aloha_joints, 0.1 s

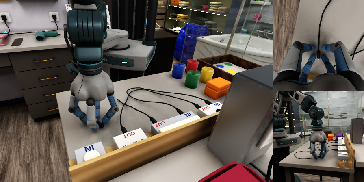R joints 13 -39 29 107 0 44 -85, 567 132 19, 0 0 -100, -35 94 0, 33, tips 0 -26 157, 26 0 158, 0 26 157, -26 0 157. Torso joints 576. Base. Camera 908 334 360, -83 -20 -53, -26 96 5
[0.219, -0.674, 0.502, 1.866, 0.002, 0.774, -1.478, 0.21, 0.000, -0.026, 0.157, 0.026, 0.000, 0.158, 0.000, 0.026, 0.157, -0.026, 0.000, 0.157, 0.576, 0.000, 0.000, 0.000]

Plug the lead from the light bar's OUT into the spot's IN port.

[0.219, -0.675, 0.501, 1.868, 0.002, 0.772, -1.478, 0.20, 0.000, -0.024, 0.157, 0.023, 0.000, 0.157, 0.000, 0.024, 0.157, -0.023, 0.000, 0.157, 0.576, 0.000, 0.000, 0.000]
